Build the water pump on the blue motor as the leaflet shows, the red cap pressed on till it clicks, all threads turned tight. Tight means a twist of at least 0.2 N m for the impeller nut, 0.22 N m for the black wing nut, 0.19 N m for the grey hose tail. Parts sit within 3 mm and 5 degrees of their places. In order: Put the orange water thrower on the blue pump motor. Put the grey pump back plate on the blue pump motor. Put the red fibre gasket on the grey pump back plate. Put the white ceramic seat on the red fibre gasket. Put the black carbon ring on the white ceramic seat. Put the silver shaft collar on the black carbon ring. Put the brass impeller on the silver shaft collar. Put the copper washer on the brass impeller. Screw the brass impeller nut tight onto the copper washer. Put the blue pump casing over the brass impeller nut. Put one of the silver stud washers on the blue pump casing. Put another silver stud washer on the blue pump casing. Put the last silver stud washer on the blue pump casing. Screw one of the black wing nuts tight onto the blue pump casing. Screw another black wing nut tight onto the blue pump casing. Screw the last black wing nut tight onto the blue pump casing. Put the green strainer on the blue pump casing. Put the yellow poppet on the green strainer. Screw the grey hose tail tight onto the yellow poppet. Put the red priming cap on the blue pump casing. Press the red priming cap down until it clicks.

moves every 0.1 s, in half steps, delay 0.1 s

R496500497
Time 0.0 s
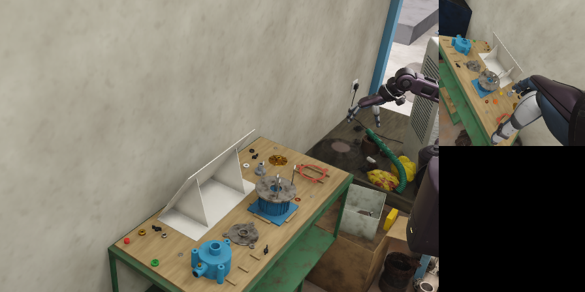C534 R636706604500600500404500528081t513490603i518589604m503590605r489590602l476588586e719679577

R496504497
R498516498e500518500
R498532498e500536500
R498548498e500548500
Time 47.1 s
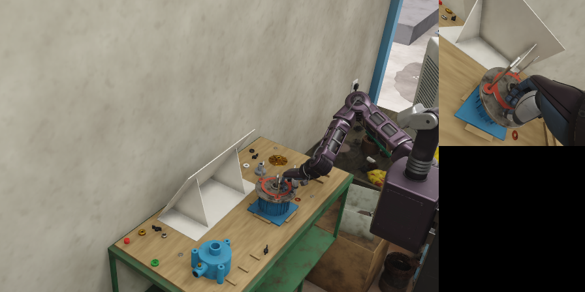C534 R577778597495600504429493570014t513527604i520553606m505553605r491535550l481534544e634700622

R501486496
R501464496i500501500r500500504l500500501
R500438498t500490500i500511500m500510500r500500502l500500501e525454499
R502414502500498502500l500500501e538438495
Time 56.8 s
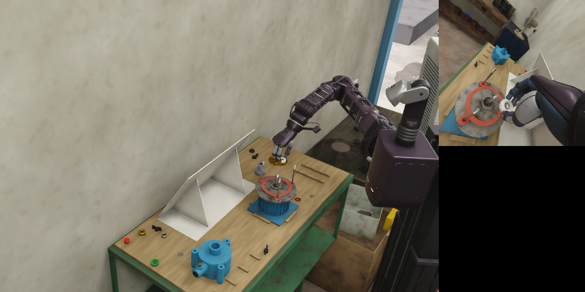C534 R570754613498600499421497439019t513523604i520556605m505554605r492536547l482536542e632710680

R488516467500488500500t500509498
R495506485t500507498i499495499m501497499
hold
Rr499500501l500500501
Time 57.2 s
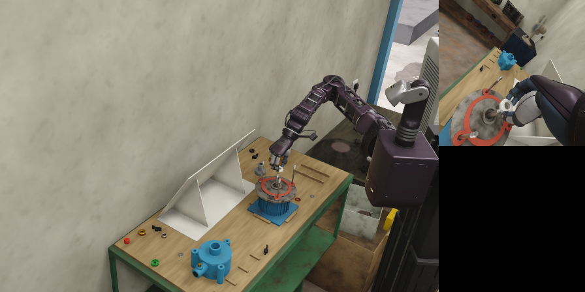C534 R568758606498600499427498432020t512522604i520556605m505554605r492536547l482536542e624709677

Ri500496499
R500502498498500500500
R498510500497500495500
R493518503493500493500
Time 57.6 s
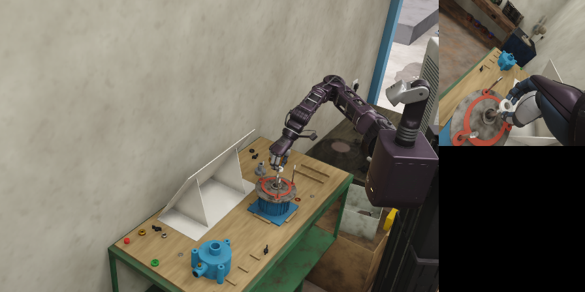C534 R568758606498600498427497432020t512522604i520556605m506554605r491536548l481536543e624709677

R494522501
R498524500
R500524498
R503526496
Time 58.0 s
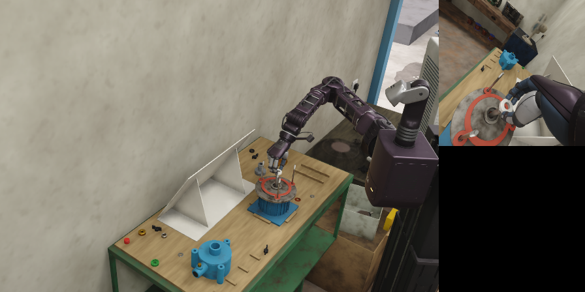C534 R567762607501600495426498432020t512522604i520556605m506554605r491536548l481536543e624711677

R503524496
R501524496
R500530498
R500538498
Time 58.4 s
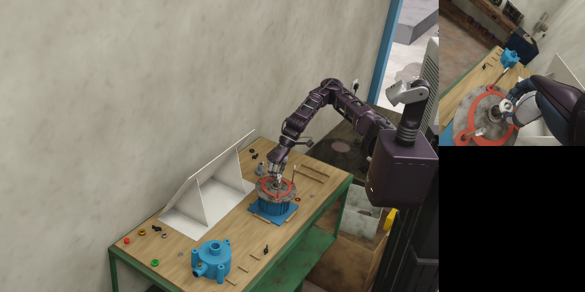C534 R567767607501600495426498432020t512522604i520556605m506554605r491536548l481536543e623712677

R501540496
R501534496e493506497
R501520496t502508498i499496499
R500510498t502506499i499497499m500498500
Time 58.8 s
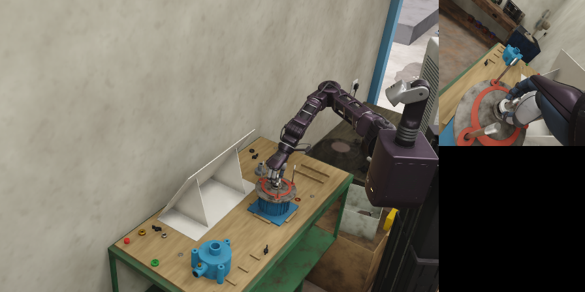C534 R567775607501600495426498432020t512522604i520555605m506554605r491536548l481536543e622715676

Rt500502500i500499500m500499500
Rt499499500i500501500m500501500
R503498496t499497500i500503500m500503500
Rt500495500i500505500m500505500
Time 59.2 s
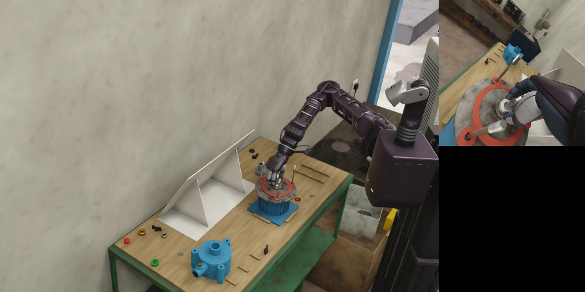C534 R567776607501600495426498432022t512521604i520556605m506554605r491536548l481536543e621715676

Ri500505500m500507500r500500502l500499503
R500498498t501498500r500498505
Rr500499503l501498504
R500486498l500500502
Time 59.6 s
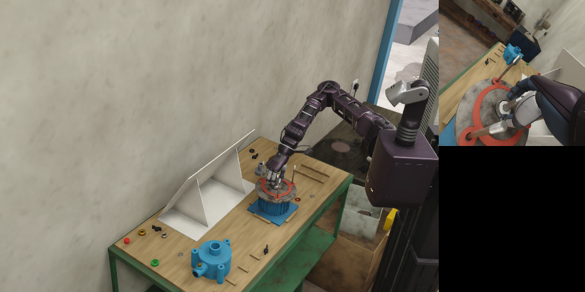C534 R567776606501600495426498432032t512517604i520562605m506561605r491535550l481535545e621715676

R500464498r500500502l500500501
R502436500500502500500m500499500l500500501
R507412507500506500500
R516418525500514500500r500500502l501500501
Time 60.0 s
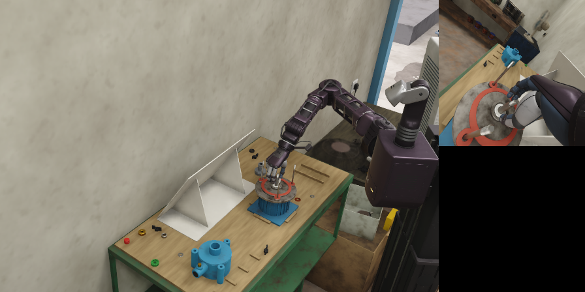C534 R567769607501600495426497433033t512516604i520562605m506562605r491535553l481534548e623713677

R528450548502526500500
R532490569502536500500
R530520581502540500500l500499501
R522538588502542500500r500499501
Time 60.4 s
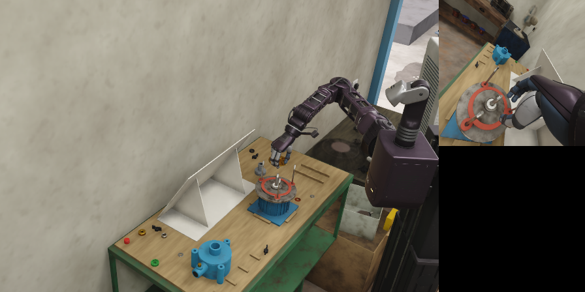C534 R571758616500600496416497445033t513516604i520562605m506561605r491534555l482534549e634713681

R511548594502542500500
R504550596502540500500l501500501
R498550599504538501500
R493548602504538501500
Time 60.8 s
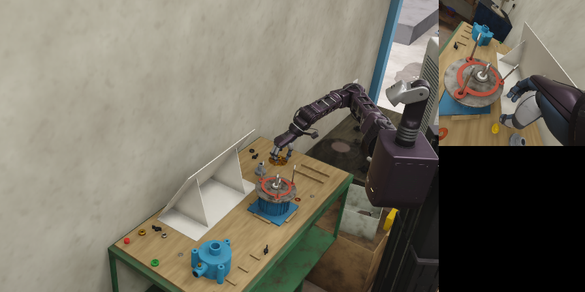C534 R574767635498600496404497471033t513516604i520562605m506561605r491534555l482533550e650720684

R487546601504538501500
R483544603502536500500
R479542602502534500500
R473542603504532501500
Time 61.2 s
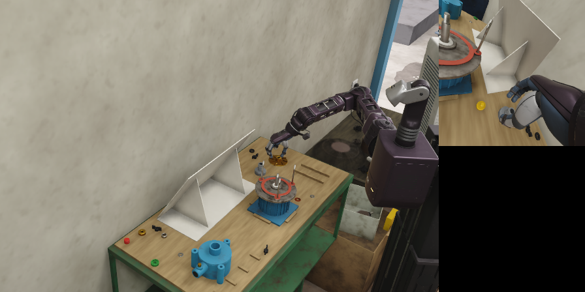C534 R572777656497600498400497497032t513516604i520562605m506561605r491534556l482533550e657723684

R471540602504532499500
R466538604502532498500
R463534601502530500500
R459534600502528502500
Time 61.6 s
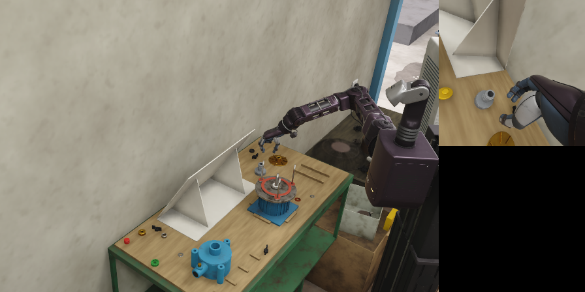C534 R566785677498600500402498519032t513516604i520562605m506561605r491534556l482533550e654723684

R457532598502526500500
R459528590502524500500
R463526578502522500500
R470520562502518502500
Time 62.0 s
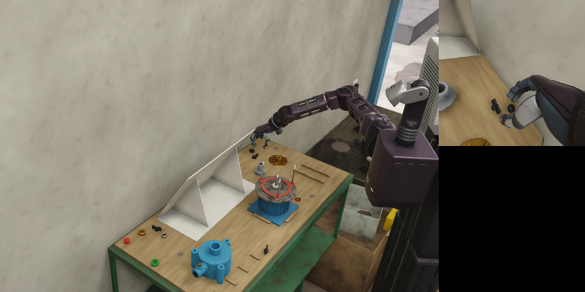C534 R558792697498600500407498537032t513516604i520562605m506561605r491534556l482533550e643722683

R477514547502514502500
R484508530502510500500
hold
hold
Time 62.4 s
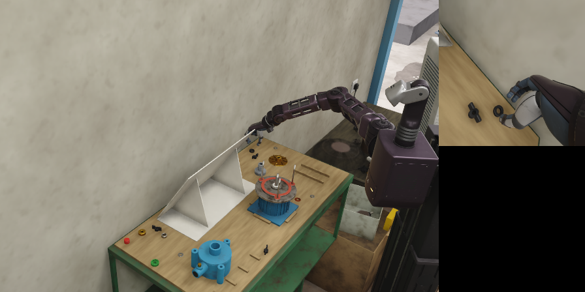C534 R553795708498600501411497546032t513516604i520562605m506561605r491534556l482533550e634724681

hold
hold
hold
R502522498e486504497
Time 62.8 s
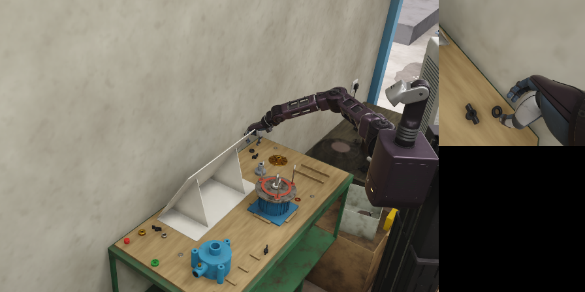C534 R553795708498600502412497547032t513516604i520562605m506561605r491534556l482533550e634724681

R502542500e475510493
R500548500
R498538498
R500524498
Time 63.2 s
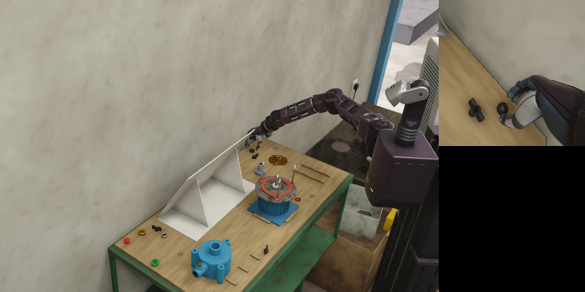C534 R553803709498600501412497547032t513516604i520562605m506561605r491534556l482533550e630725680

R503512496t500505500i500495500m500495500
hold
R501502496t500505500i500495500m500495500
Rt500504500i500495500m500495500
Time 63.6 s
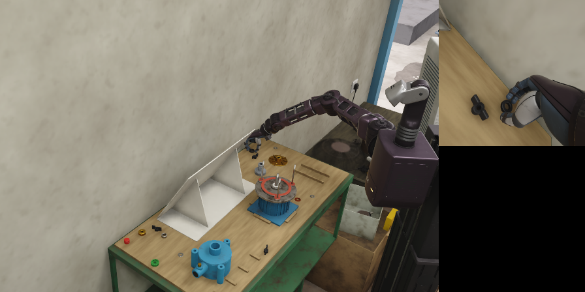C534 R553806709498600501412497547024t513520604i520558605m506557605r491534556l482533550e629727679

Rt500504500i500495500m500495500
Rt500505500i500495500m500495500
Rt500501500i499500500m500499500
Rt501506499i499498500m499498499r500500499l500500499
